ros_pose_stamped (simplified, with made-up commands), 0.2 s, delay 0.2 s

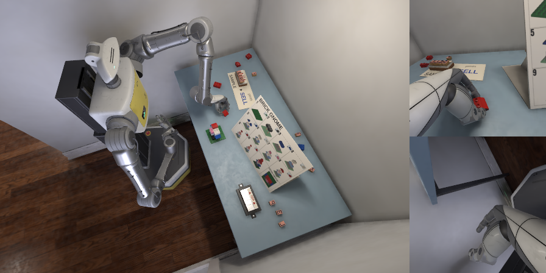R 141 90 719, -55 76 34, 21 52 -83, 26, tips 14 21 134, 16 81 135, 7 47 80, -11 44 71. L 567 51 793, 28 -38 -88, -80 -60 0, 13, tips 15 -30 134, 16 -72 135, 7 -47 73, -11 -44 64. Base. Camera 472 -629 1959, -3 41 -91, 100 -4 -5
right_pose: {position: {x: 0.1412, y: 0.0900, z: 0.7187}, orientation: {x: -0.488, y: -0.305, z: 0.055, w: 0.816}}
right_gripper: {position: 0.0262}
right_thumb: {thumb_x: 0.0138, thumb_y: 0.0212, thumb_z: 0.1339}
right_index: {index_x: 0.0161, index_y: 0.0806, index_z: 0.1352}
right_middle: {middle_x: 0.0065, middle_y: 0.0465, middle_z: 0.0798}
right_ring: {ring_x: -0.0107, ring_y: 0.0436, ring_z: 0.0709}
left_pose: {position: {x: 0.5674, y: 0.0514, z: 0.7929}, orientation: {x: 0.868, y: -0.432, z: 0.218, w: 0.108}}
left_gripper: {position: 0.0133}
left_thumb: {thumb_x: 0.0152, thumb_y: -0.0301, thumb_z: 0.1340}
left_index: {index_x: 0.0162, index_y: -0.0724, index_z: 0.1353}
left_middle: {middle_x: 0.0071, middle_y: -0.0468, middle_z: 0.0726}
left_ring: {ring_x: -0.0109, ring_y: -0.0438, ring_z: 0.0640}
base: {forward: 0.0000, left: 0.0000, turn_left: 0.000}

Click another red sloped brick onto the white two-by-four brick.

right_pose: {position: {x: 0.1413, y: 0.0899, z: 0.7186}, orientation: {x: -0.489, y: -0.305, z: 0.055, w: 0.816}}
right_gripper: {position: 0.0260}
right_thumb: {thumb_x: 0.0139, thumb_y: 0.0214, thumb_z: 0.1338}
right_index: {index_x: 0.0160, index_y: 0.0806, index_z: 0.1352}
right_middle: {middle_x: 0.0065, middle_y: 0.0467, middle_z: 0.0800}
right_ring: {ring_x: -0.0108, ring_y: 0.0436, ring_z: 0.0706}
left_pose: {position: {x: 0.5596, y: 0.0397, z: 0.8351}, orientation: {x: 0.861, y: -0.447, z: 0.215, w: 0.112}}
left_gripper: {position: 0.0000}
left_thumb: {thumb_x: 0.0162, thumb_y: -0.0461, thumb_z: 0.1298}
left_index: {index_x: 0.0185, index_y: -0.0561, index_z: 0.1310}
left_middle: {middle_x: 0.0072, middle_y: -0.0478, middle_z: 0.0686}
left_ring: {ring_x: -0.0109, ring_y: -0.0448, ring_z: 0.0610}
